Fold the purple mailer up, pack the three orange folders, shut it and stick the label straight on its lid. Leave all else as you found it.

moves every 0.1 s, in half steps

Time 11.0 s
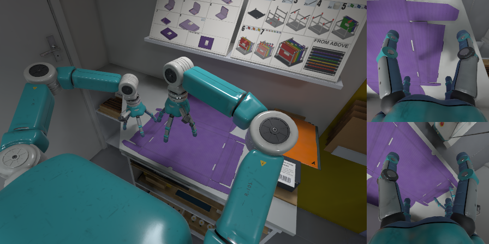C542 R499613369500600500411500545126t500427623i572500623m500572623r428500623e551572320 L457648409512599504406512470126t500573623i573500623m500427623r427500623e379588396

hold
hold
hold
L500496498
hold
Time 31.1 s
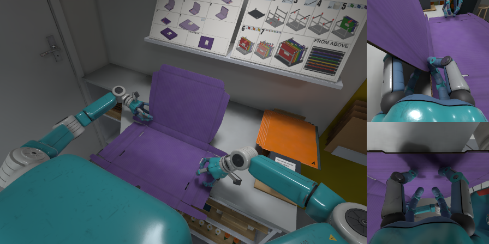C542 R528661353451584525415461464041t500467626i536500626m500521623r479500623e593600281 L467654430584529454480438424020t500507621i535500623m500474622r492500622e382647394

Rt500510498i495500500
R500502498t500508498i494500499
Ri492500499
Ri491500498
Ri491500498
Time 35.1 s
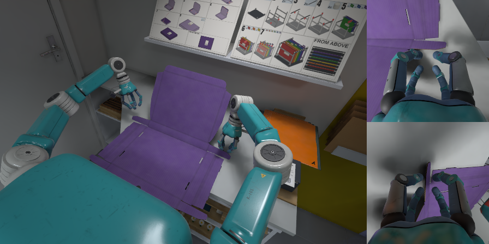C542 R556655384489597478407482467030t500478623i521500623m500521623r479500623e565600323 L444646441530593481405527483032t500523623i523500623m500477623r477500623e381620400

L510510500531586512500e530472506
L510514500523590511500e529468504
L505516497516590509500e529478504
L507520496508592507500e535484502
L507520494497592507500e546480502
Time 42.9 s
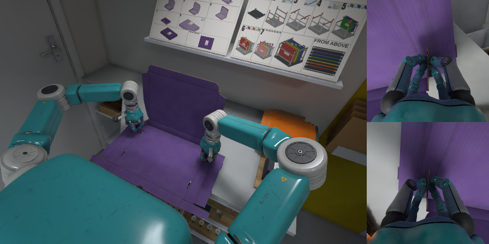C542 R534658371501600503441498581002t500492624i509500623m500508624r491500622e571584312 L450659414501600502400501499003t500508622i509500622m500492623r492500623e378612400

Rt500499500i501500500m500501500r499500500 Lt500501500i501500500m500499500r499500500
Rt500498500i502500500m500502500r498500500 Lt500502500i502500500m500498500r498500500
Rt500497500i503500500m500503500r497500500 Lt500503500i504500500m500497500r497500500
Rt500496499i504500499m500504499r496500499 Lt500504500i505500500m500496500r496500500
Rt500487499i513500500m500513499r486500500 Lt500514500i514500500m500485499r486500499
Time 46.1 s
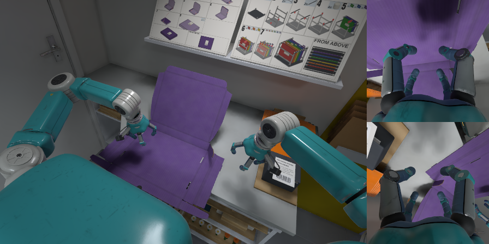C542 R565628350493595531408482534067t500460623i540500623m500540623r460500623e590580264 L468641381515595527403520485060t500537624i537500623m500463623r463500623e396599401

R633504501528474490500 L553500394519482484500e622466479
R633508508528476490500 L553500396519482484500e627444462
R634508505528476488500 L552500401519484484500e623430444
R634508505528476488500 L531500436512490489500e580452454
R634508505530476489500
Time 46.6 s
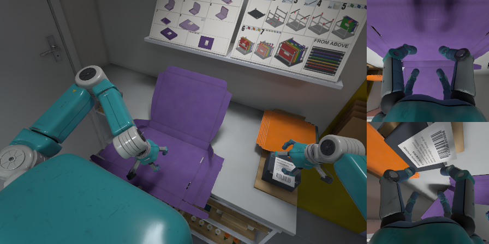C542 R602630351491584553401485507067t500460623i540500623m500540623r460500623e592588252 L481641356522586545409535477060t500537624i537500623m500463623r463500623e427586390

R631508508530476489500
R629510509528476488500
R613510504524480489500
R597508503521482491500
R585510506519484492500
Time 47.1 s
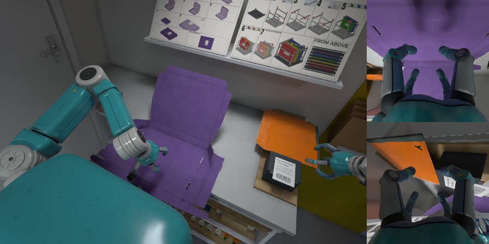C542 R634633354484570569402494484067t500460623i540500623m500540623r460500623e596597262 L481641356522587545410536476060t500537624i537500623m500463623r463500623e427586390

R567546514517488492500e506564566
R545582519513492493500e504586563
R523568511505496497500
R508526500
hold
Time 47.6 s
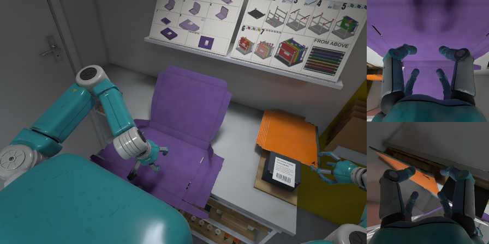C542 R645647358482564574403500476067t500460623i540500623m500540623r460500623e596612275 L481641356522587545410536476060t500537624i537500623m500463623r463500623e427585390

hold
hold
hold
R500492498
hold
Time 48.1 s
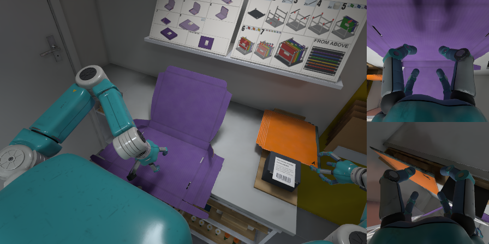C542 R645646358482564574403500476067t500460623i540500623m500540623r460500623e596612275 L481641356522587545410536476060t500537624i537500623m500463623r463500623e427586390

R500494500
hold
hold
hold
R498520500
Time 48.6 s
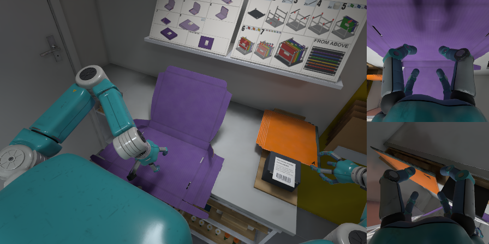C542 R645646358482564574403500477067t500460623i540500623m500540623r460500623e596612275 L481641356522587545410536476060t500537624i537500623m500463623r463500623e427586390

R495540505
R493530516e496528509
R491506524e496520521
R490496527
R491496524
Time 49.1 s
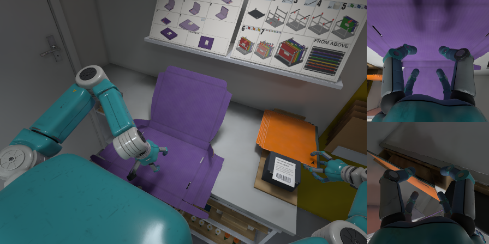C542 R643652364482564574403500477067t500460623i540500623m500540623r460500623e595617279 L481641356522587545410536476060t500537624i537500623m500463623r463500623e427586390

R491498523
R491496523
R491496524
R494496518
R501490494
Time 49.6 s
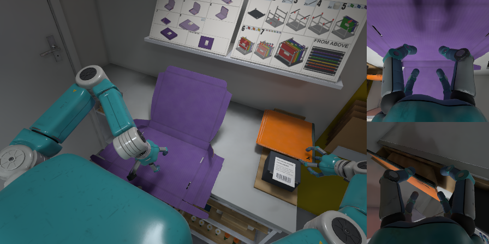C542 R641652369482565574403500476066t500460623i540500623m500539623r460500623e594617285 L481641356522587545410536476060t500537624i537500623m500463623r463500623e427586390

R508474470
R504430462
R490396472496500499500
R460412484489498498500
R430450491485496497500e506454441 Le500500500
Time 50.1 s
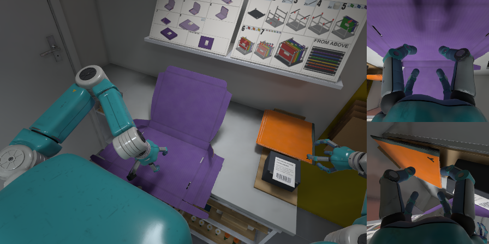C542 R636634362482569570403500476067t500460623i540500623m500540623r460500623e596608274 L481641356522587545410536476060t500537624i537500623m500463623r463500623e427586390

R414472492481496496500
R394478493476496495500
R376482494474496493500
R368486494472494494500
R364486495470494494500
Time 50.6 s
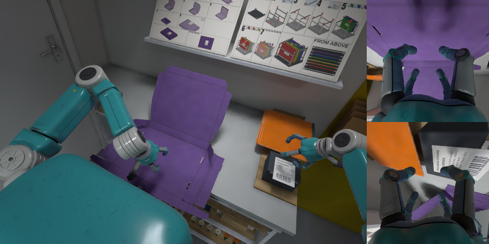C542 R605630360485584552404500472067t500460623i540500623m500540623r460500623e596598263 L481641356522587545410536476060t500537624i537500623m500463623r463500623e427585390

R364486497468494495500e493472522
R366486495468494495500e491472535
R368486494470494494500e490478549
R366486495470494494500e485476563
R366486497470496494500
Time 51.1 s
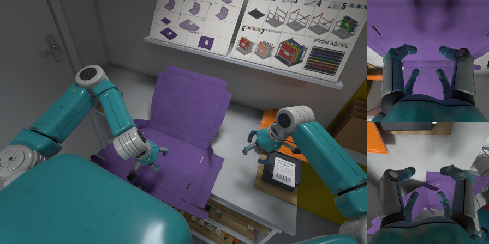C542 R568627358489596524405497468067t500460623i540500623m500540623r460500623e593591274 L481642356522587545410536476060t500537624i537500623m500463623r463500623e427585390

R376486496472496494500
R425490496483496496500
R474496495
hold
hold
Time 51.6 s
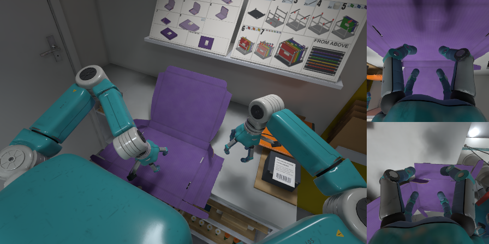C542 R555626357492599514406497467067t500460623i540500623m500540623r460500623e589588285 L481641356522587545410536476060t500537624i537500623m500463623r463500623e427585390

hold
hold
hold
R500500500
hold
hold
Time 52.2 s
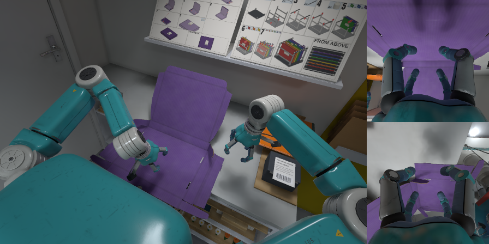C542 R555627357491599514406496467067t500460623i540500623m500540623r460500623e589588285 L481641356522587545410536476060t500537624i537500623m500463623r463500623e427586390

hold
B496500500
B483500500
B468500500
B459500500
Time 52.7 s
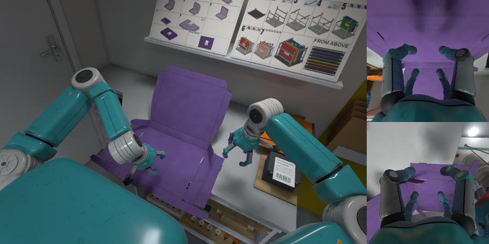C542 R553627353491599513406496467067t500460623i540500623m500540623r460500623e586588278 L479642352522587544410535476060t500537624i537500623m500463623r463500623e423585384

B458500500
B466500500
B480500500
hold
hold
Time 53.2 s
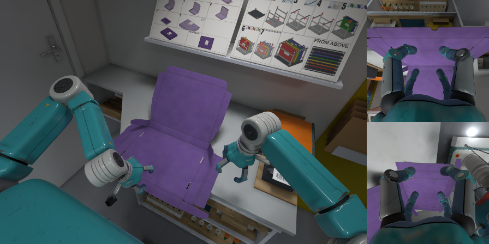C542 R545627338491599514406497467067t500460623i540500623m500540623r460500623e579588265 L471641336522587545410536476060t500537624i537500623m500463623r463500623e417585371

hold
hold
hold
hold
R459510529498500498500 L500528498
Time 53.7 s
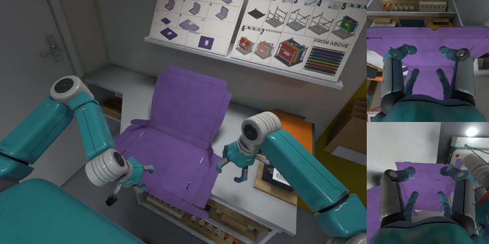C542 R546627338491599514406496467067t500460623i540500623m500540623r460500623e579588265 L471642337522587545410536476060t500537624i537500623m500463623r463500623e417586371

R416522557495500497500 L499560496
R399528571493500495500 L498572500
R401526571493500495500e435500604 L500566498
R404524566493502495500e427500596 L499538496
R402526567493502495500e419506589
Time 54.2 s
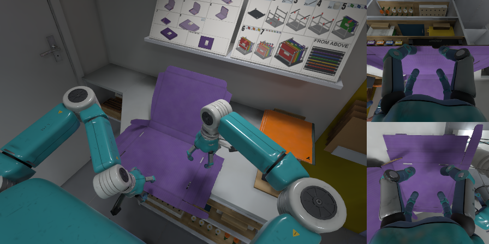C542 R521634356495600507406498467067t500460623i540500623m500540623r460500623e564589292 L471657336522587545410536476060t500537624i537500623m500463623r463500623e421596372

R402528568493500495500e407512588
R402528568495500495500e397516582 L500498498
R404532566495500495500e391520571
R411542560495500497500e389528563
R438570542498500498500e423542541
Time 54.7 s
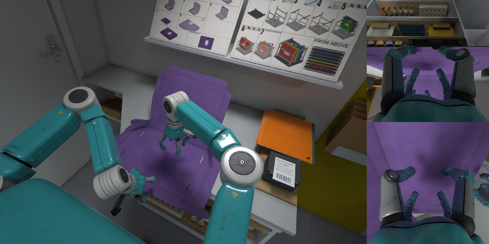C542 R495644374499600500405500468067t500460623i540500623m500540623r460500623e535594313 L471658336522587545410536476060t500537624i537500623m500463623r463500623e421596372

R470590521500500498500
R491562506
R496518501
hold
hold
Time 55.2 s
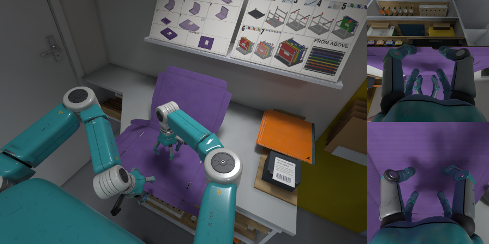C542 R491657377500600500405500468067t500460623i540500623m500540623r460500623e530601316 L471658336522587545410536476060t500537624i537500623m500463623r463500623e421596372

R502526502 L500516502
R502550502 L501536504
R500548500 L503544503
R498532500 L503538503
R500524498 L504524509
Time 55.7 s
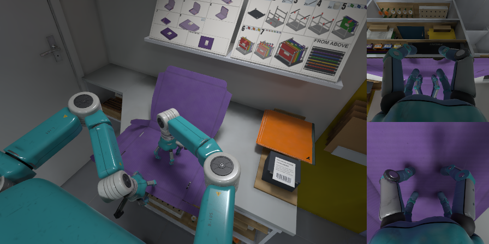C542 R491665378500600501405501468067t500460623i540500623m500540623r461500623e530606317 L472666337522587545410536476060t500537624i537500623m500463623r463500623e422602373

R500532498 L509510521
R500534498 L511500524
Rr499500501 L511494520
Ri499500502m500500502 L507482513
L504472507
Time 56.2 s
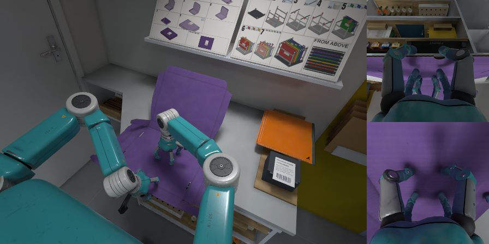C542 R491665378501600501405501468067t500460623i541500622m500540622r460500622e530607317 L474666342522587545410536476060t500537624i537500623m500463623r463500623e420602374

Rr498500501 L504468507
Rm500501502 L505464511500500500500t500500499
Ri499500502r498500501 L508462517i496500499
L511464522i493500498
L514468528t500502500i490500498
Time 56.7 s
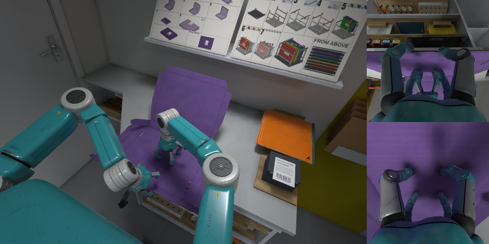C542 R491665378500600501405500468067t500460623i540500622m500540623r460500623e530607317 L475660343522587544409535477060t500536623i543500624m500463623r463500623e417598374

R499534496i499500502 L516474535498498498500t500499500i496500498m500503499r502500500
Rr498500501 L519482539494498501500t500494499i491500498m500509498r509500498e479490507
L520490543492498502500t500487497i484500496m500517495r517500495e479494507
L520498547491498504500t500481495i474500494m500523492r523500492
Ri502500502r499500501 L520508545489500505500t500483496i479500495m500515495r515500495
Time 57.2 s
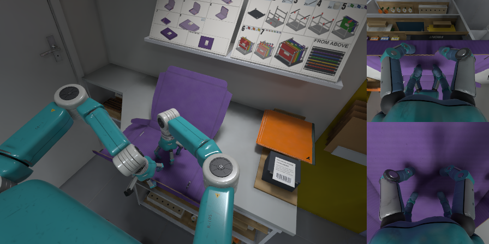C542 R491665378500600501405500468066t500460623i539500623m500539623r459500623e530607317 L478656350518591538408529474045t500535622i539500622m500477619r477500619e413596376

Ri502500503m500502502 L520514543487500505500t500490498i489500498m500501500r500500501
Rm500503502r500500501 L517520539487498505500t500509503i499500501m500481506r481500506
Ri503500503 L516524535487498505500t500515504i500500502m500479506r480500506
R497532497r500500501 L512522528491498504500t500511503m500484504
R497518497i504500502 L501506506509496496500t500509502
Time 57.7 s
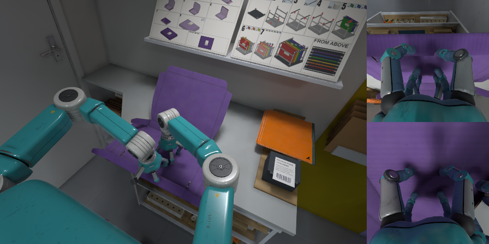C542 R492665378500600501405500468066t500460623i538500623m500540624r458500624e530607317 L481659356514596525406520472052t500531622i539500622m500466623r466500623e410600377

R497500497i505500502r501500501 L489490480526494488500t500508501i497500502r497500500
R497480497e502480498 L478484456531496485500t500509501i497500502
R497460497i506500501m500503500r501500500 L471482441528498488500
R498444498i501500499m500500499 L478464454517498492500t500499500
R500450498i498500498m500499498r501500499 L486452472i500500499
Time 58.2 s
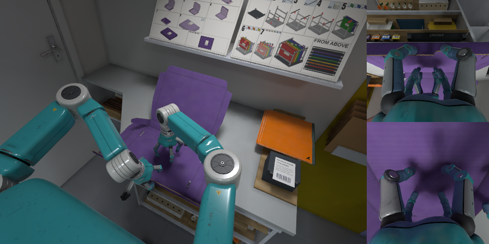C542 R491658377500600500405500468069t500460623i543500625m500542624r459500624e530602317 L476654346522587544409535476063t500540623i536500624m500464623r464500623e415593374

R500470500m500498499 L494464489
R500488500 Lt500498500
R500496500 L500496498
hold
hold
hold
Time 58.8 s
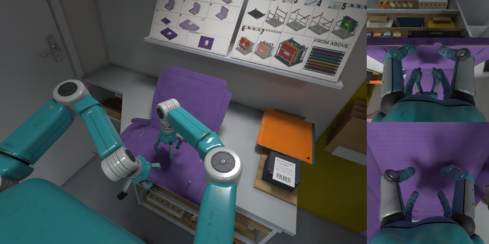C542 R491654378500600500405500468067t500460623i540500623m500540623r460500623e530600316 L475649345522587545410535476060t500537623i536500623m500464623r464500623e415591373

L500500498
R499500496
hold
R500498498
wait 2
R520480463504530501500t500509500i491500500m500491500r509500500 L454486522485500507500t500492500i492500500m500509500r508500500
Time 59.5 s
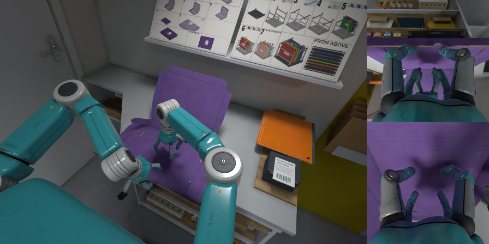C542 R491654376500600500405500470067t500460623i540500623m500540623r460500623e530600316 L474649345521588543409534476059t500536623i536500623m500464623r464500623e415591373

R541462425508562500500t500512500i488500500m500488500r512500500 L406476547470500515500t500488500i488500500m500512500r512500500
R552454409510576500500t500513500i488500500m500488500r512500500e601446439 L386472558463500518500t500488500i488500500m500512500r512500500e335498532
R551456407510578498500t500512500i487500500m500487500r513500500e588444434 L386472558463500518500t500497499i496500499m500505499r504500499e339500511
R555462404508578500500t500508497i489500496m500488496r512500496e580452427 L383478556469500515500t500486495i480500492m500520492r519500492e345502493
R552472403507576503500t500503500i497500500m500497500r503500500 L383488554476500513500t500497500i497500500m500503500r503500500e356510480
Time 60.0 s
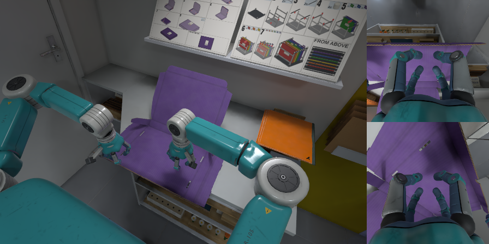C542 R506644352504599509408500540032t500478622i523500622m500522622r478500622e555588300 L442643360508599514406512469026t500520621i519500620m500481620r481500620e374591378

R549490397507574503500t500505498i493500497m500493497r507500497 L381502547t500487495i482500492m500518492r518500493e361510465
R546506394505570505500t500516493i479500490m500479490r521500490 L380516541500500500500t500503502i505500503m500495503r495500503
R546512394506568507500t500501500i499500500m500498500r502500500 L391538534t500495499i493500498m500508498r507500498
R545516396506566507500t500508497i487500495m500487495r513500495 L410552528504500499500t500506503i509500504m500491504r492500504
R541532409505560505500t500491505i511500506m500511506r489500506 L446538516i506500503m500493503r494500503
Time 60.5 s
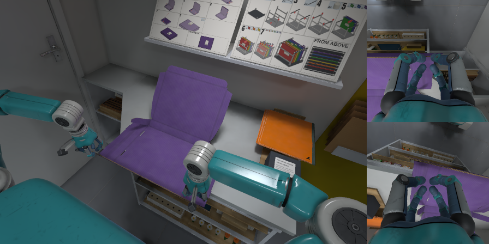C542 R519647324506599514451491587012t500486620i512500618m500511619r489500619e573583277 L414652371507599513406511469020t500518622i516500621m500485621r484500621e340594365

R532548423503550503500t500494503r491500504 Lm500492503
R519536455500528502500 L498498500
R507512484500510502500
R500498498500502500500
hold
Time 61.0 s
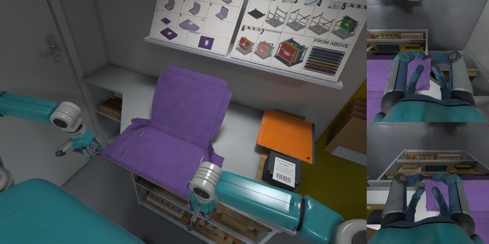C542 R523653316506599514468489594029t500479623i521500623m500521623r479500623e578586268 L413653371507599513406511469029t500522623i521500623m500479623r479500623e337594363

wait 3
R500496502
hold
hold
R500498498
hold
